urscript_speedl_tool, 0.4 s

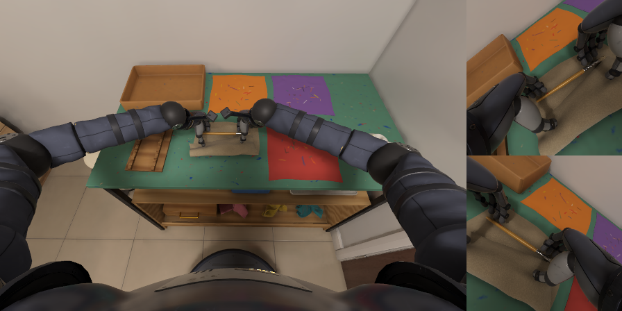R 30 599 468, -15 98 -11, -10 9 99, 43, tips 15 18 125, 21 75 125, 4 76 125, -13 76 122, -28 78 110. L -105 599 460, 16 98 -9, -11 -8 -99, 60, tips 15 -9 124, 21 -84 125, 4 -85 125, -13 -85 122, -27 -84 111. Base. Head 0 58. Camera 1404, 0 85 53, 100 0 0

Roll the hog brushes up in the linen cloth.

speedl(in_tool([-0.001, -0.002, 0.007, -0.04, -0.01, -0.01]), a=5) # right
rq_move(141) # right
set_thumb([0.000, 0.000, 0.000]) # right
set_index([0.000, 0.000, 0.000]) # right
set_middle([0.000, 0.000, 0.000]) # right
set_ring([0.000, 0.000, 0.000]) # right
set_little([0.000, 0.000, 0.000]) # right
speedl(in_tool([-0.002, 0.000, 0.008, 0.04, 0.00, 0.01]), a=5) # left
rq_move(96) # left
set_thumb([0.000, 0.000, 0.000]) # left
set_index([0.000, 0.000, 0.000]) # left
set_middle([0.000, 0.000, 0.000]) # left
set_ring([0.000, 0.000, 0.000]) # left
set_little([0.000, 0.000, 0.000]) # left
set_base([0.000, 0.000, 0.000])
set_head([0.00, 0.00])
